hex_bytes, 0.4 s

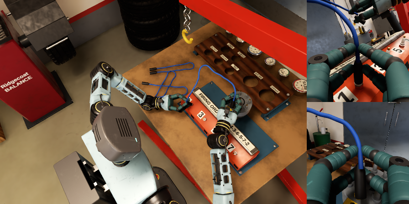R 243 976 563, 44 -1 90, 90 -7 -44, 1, tips 19 -6 131, 19 12 131, -19 7 128, -19 -3 127. L 32 1091 620, 93 -29 -22, -10 38 -92, 2, tips 18 8 131, 19 -11 132, -19 -12 131, -19 13 131. Base. Camera 1215, -11 86 50, 99 12 0

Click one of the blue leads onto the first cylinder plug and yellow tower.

7F180E811800800800FFF80080080080080080080080782A8007EF82B7F07FB8097FF7FA7FAFFF800800800800800800800800800800800800800800800
